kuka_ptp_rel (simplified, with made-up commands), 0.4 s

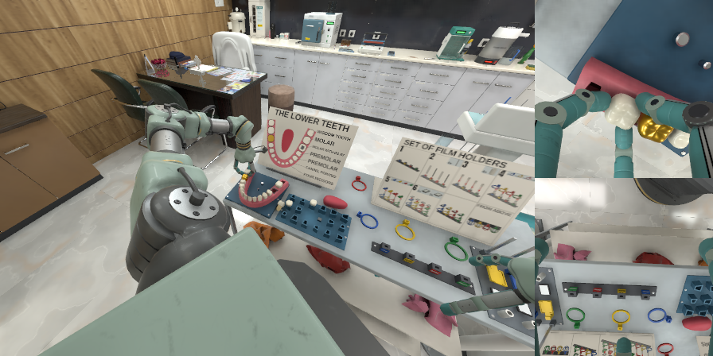R joints 92 33 -81 114 -126 121 130, 436 -120 256, 0 0 -100, 0 100 0, 142, tips 0 -82 147, 71 41 147, -71 41 147. L joints 54 84 -78 80 -111 77 -109, 351 629 47, 0 0 -100, 12 -99 0, 27, tips 0 21 146, 19 -11 146, -19 -11 146. Torso joints 453. Base. Head 54 46. Camera 72 68 647, 40 56 -72, 81 -58 0

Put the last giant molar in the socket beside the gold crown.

R: PTP_REL {A1 -0.01, A2 0.07, A3 0.03, A4 0.08, A5 0.01, A6 0.00, A7 0.02}
L: PTP_REL {A1 1.71, A2 1.35, A3 0.93, A4 2.38, A5 -1.60, A6 3.40, A7 0.99}
L: GRIP(33.2)
L: SET_thumb({thumb_x 0.0, thumb_y 11.8, thumb_z 3.3})
L: SET_index({index_x 12.2, index_y -7.3, index_z 4.2})
L: SET_middle({middle_x -12.0, middle_y -7.4, middle_z 4.4})
